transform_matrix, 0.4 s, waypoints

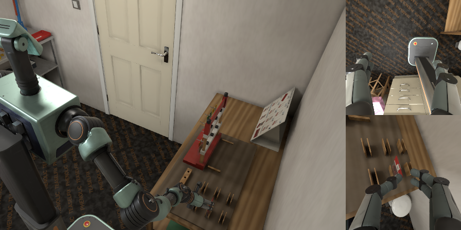R 368 -627 156, 55 -40 -73, -15 -91 39, 16, tips 0 -11 146, 12 23 146, -12 23 146. L 242 254 186, 0 4 -100, -5 -100 -4, 126, tips 0 75 145, 12 -74 147, -12 -74 147. Base. Camera -326 -819 1329, 64 39 -66, 55 -83 5
right matrix: 0.819 -0.155 0.553 0.368 0.101 -0.909 -0.404 -0.627 0.565 0.386 -0.729 0.156; gripper: 0.016; thumb: 0.000 -0.011 0.146; index: 0.012 0.023 0.146; middle: -0.012 0.023 0.146
left matrix: 0.999 -0.048 0.000 0.242 -0.048 -0.998 0.045 0.254 -0.002 -0.045 -0.999 0.186; gripper: 0.126; thumb: 0.000 0.075 0.145; index: 0.012 -0.074 0.147; middle: -0.012 -0.074 0.147
base: 0.000 0.000 0.000

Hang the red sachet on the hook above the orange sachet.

right matrix: 0.834 -0.152 0.530 0.361 0.089 -0.911 -0.402 -0.634 0.544 0.383 -0.747 0.144; gripper: 0.017
left matrix: 0.999 -0.048 0.000 0.242 -0.048 -0.998 0.045 0.255 -0.002 -0.045 -0.999 0.186
